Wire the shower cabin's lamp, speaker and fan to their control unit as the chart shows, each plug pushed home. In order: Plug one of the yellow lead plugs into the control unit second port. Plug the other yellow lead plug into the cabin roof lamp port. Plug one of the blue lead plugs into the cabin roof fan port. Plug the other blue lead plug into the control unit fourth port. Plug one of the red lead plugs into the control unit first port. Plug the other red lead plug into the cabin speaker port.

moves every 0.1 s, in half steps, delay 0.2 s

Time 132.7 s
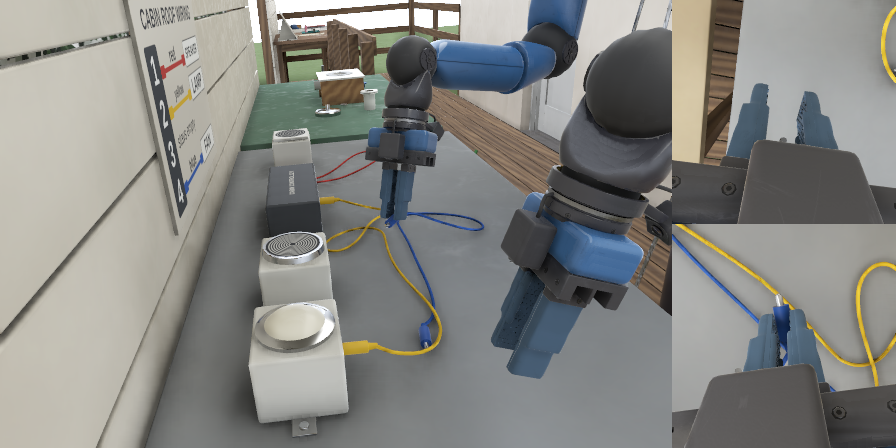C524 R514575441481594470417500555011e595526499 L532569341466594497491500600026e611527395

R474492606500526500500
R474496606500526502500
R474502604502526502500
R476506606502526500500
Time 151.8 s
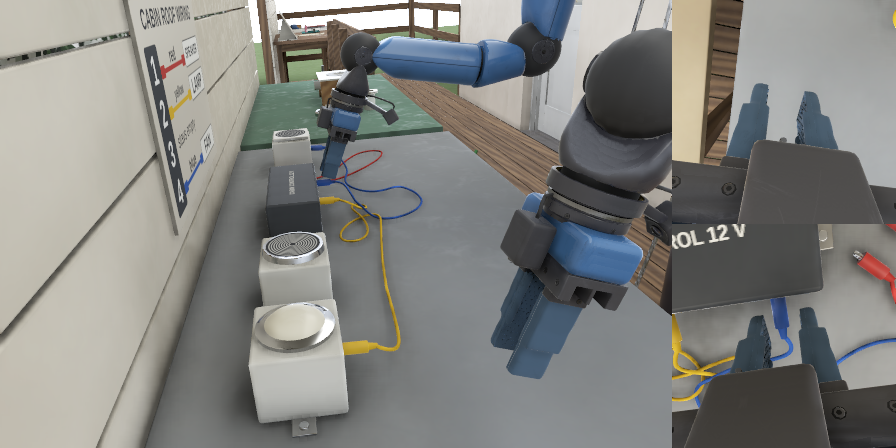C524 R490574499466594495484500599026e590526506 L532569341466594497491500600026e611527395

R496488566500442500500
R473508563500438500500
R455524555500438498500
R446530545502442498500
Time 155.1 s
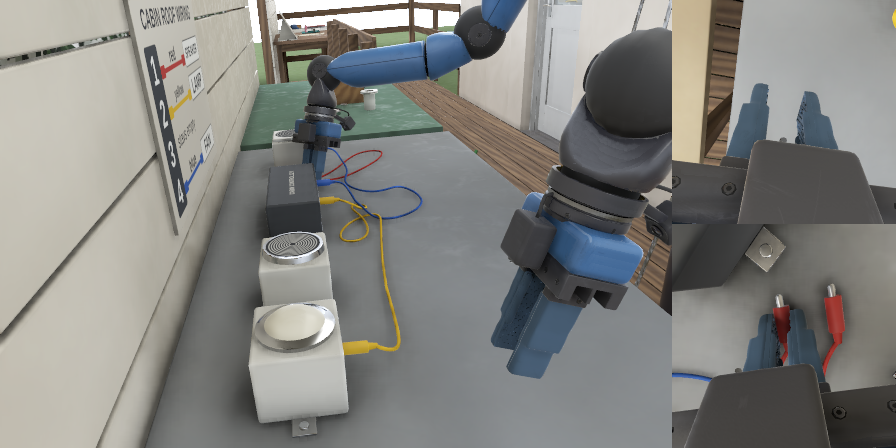C524 R479587519480594473420500560011e568518516 L532569341466594497491500600026e611527395

R541450491515524486500
R553454478517532484500
R547466453510538490500
R536478431501540496500
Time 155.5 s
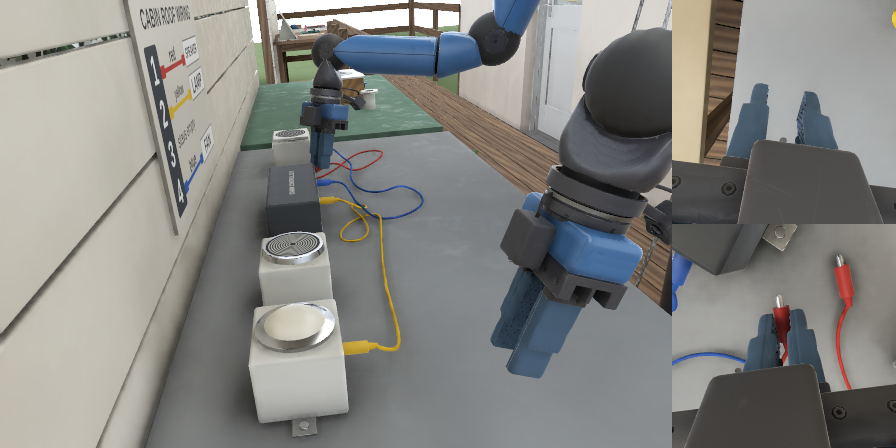C524 R488577517485598486431500572011e576522512 L532569341466594497491500600026e611527395

R524488415497540503500
R518492408494540510500
R516492404494540511500
R514492405494540511500
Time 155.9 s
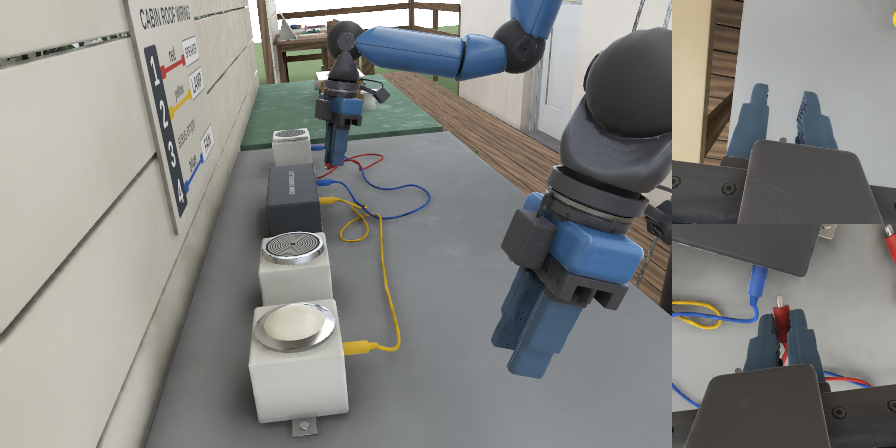C524 R494573499479597491456499590011e585525506 L532569341466594497491500600026e611527395

R513492409494538511500
R513492419496536511500
R509496441498526509500
R504498464497516507500
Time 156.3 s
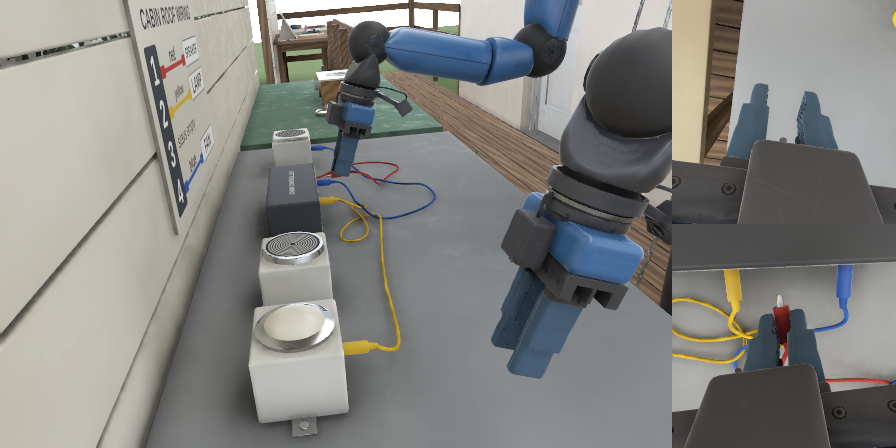C524 R497572479469595496484499599011e592526502 L532569341466594497491500600026e611527395

R502498483
hold
hold
hold
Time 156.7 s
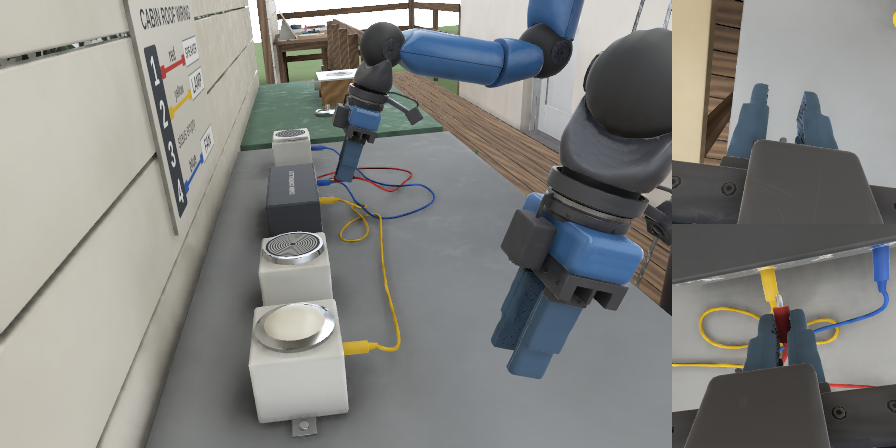C524 R497571474466594497492500600011e593526501 L532569341466594497491500600026e611527395

R501506487
R500516471
R500526455
R500532445
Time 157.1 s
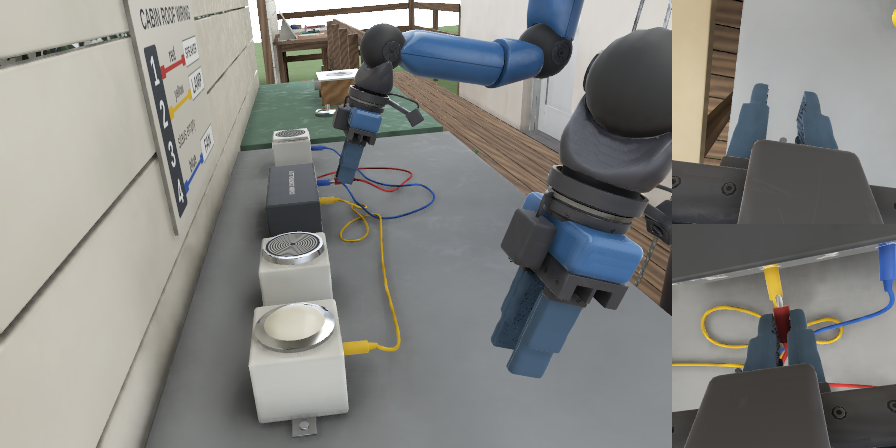C524 R497573472466594497491500600011e592526501 L532569341466594497491500600026e611527395

R495530448
R487522458
R482512475
R479504488
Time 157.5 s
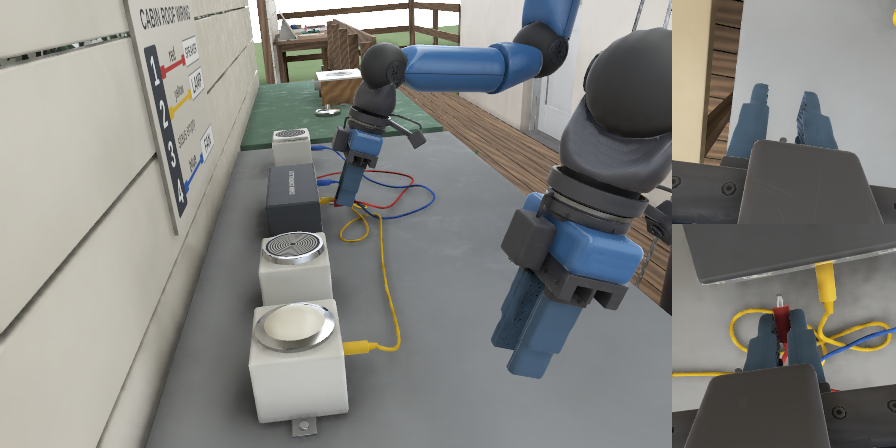C524 R496580461466594498491500600011e588525497 L532569341466594497491500600026e611527395

R481500496
R481498498
R479498498
R477500497
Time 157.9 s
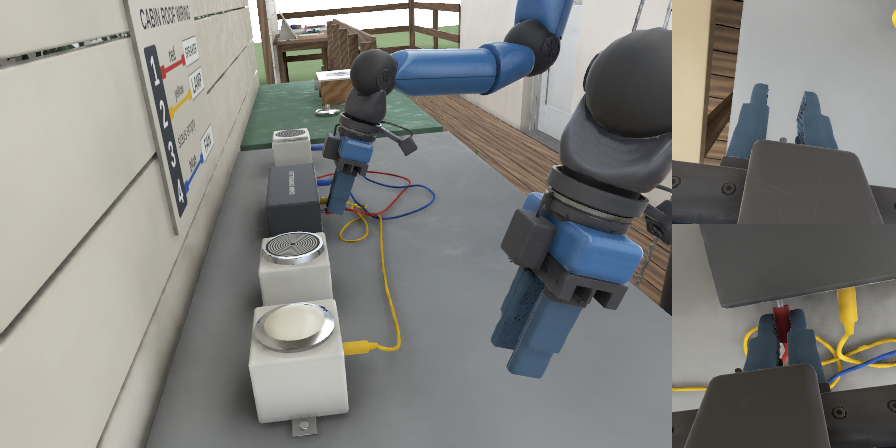C524 R492580459467594497491500600011e584524495 L532569341466594497491500600026e611527395

R475500497
R473500498
hold
hold
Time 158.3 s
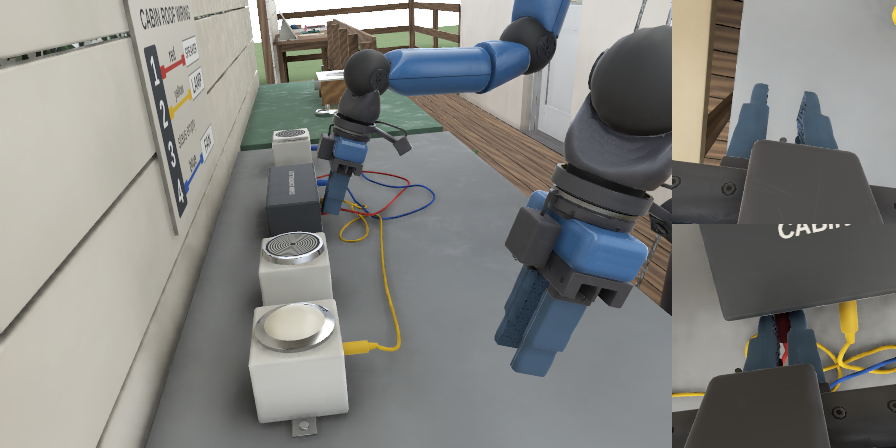C524 R491580459468595498491500600012e581523494 L533569341466594497491500600026e611527395

R487498499
R496498499
R500498500
R502498500
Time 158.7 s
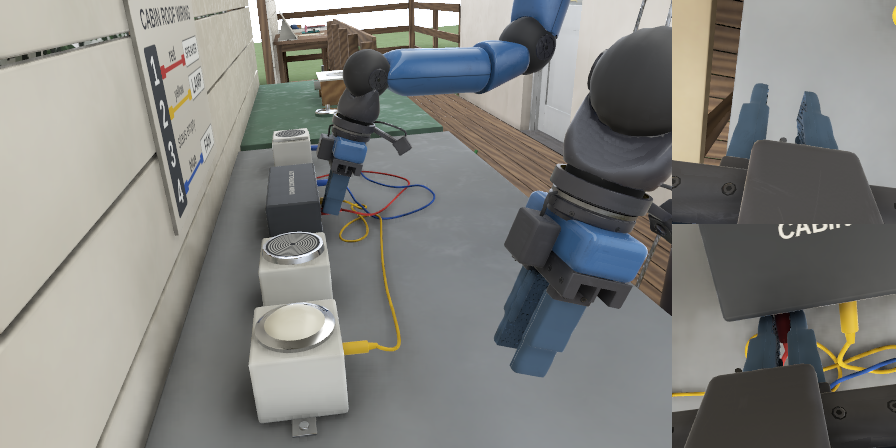C524 R491580459467594498491500600011e582523494 L532569341466594497491500600026e611527395

hold
hold
hold
hold
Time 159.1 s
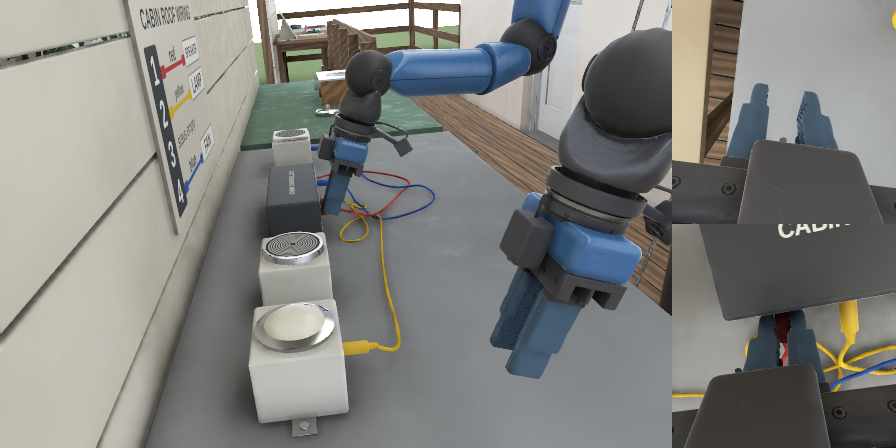C524 R491580459466594497491500600011e583523495 L532569341466594497491500600026e611527395

R502498500500500500515
hold
hold
hold
hold
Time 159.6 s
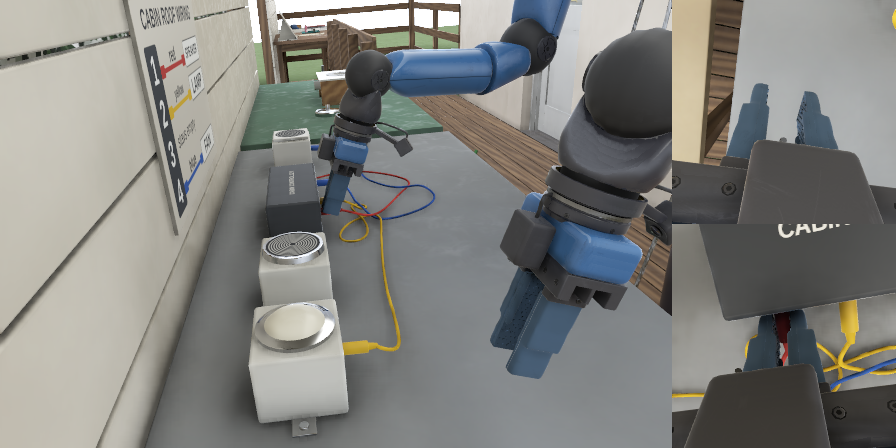C524 R491580459466594497492500600017e583523495 L532569341466594497491500600026e611527395

hold
hold
R502494502
R505484503
R509472512500496498500
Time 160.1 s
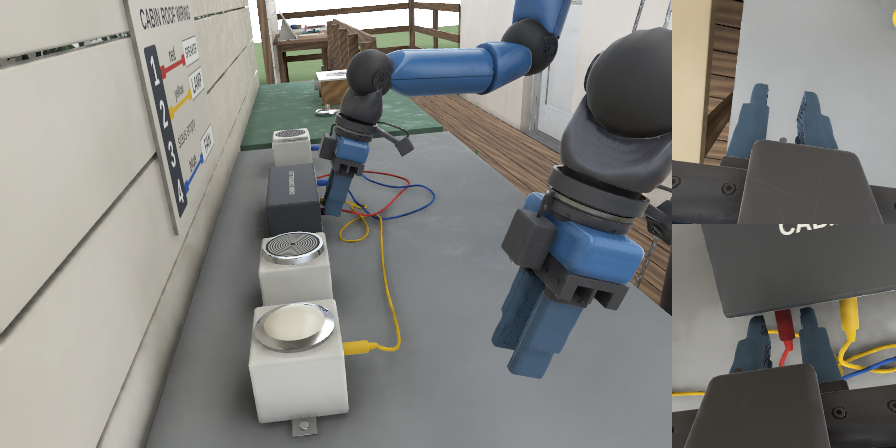C524 R491580459466594497491500600026e584524495 L532569341466594497491500600026e611527395

R510462526501492496500
R507460550502484491500
R503460569501474487500
R502462584503470485500
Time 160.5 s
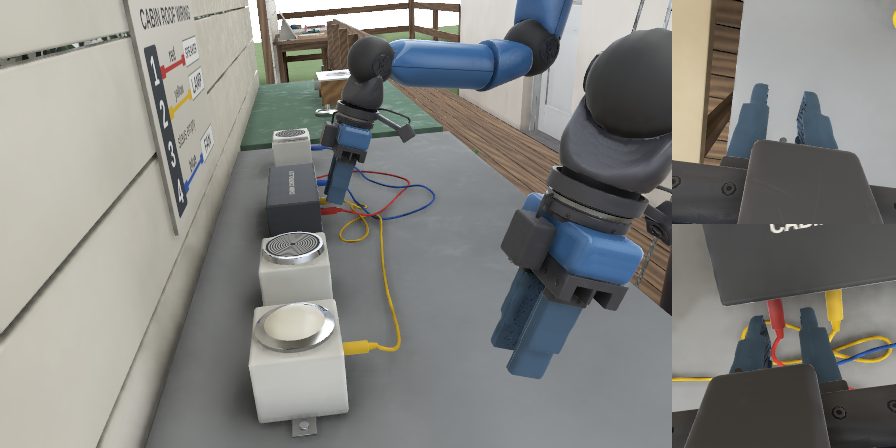C524 R493573463468595496487500599026e585524497 L532569341466594497491500600026e611527395

R500464590505468485500
R496464593505466487500
R494470592506466489500
R485486587505468493500
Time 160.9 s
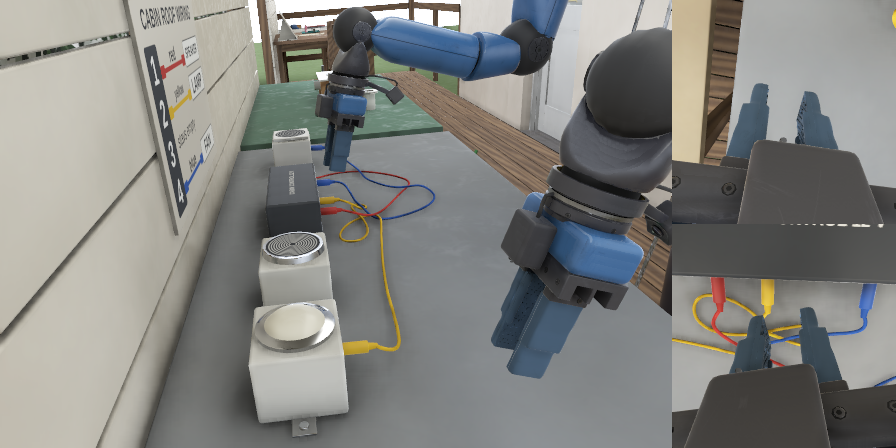C524 R493565482480598492464500593026e581524502 L532569341466594497491500600026e611527395

R471504582502468500500
R460524579497468505500
R451534576494468510500
R449538575492466510500
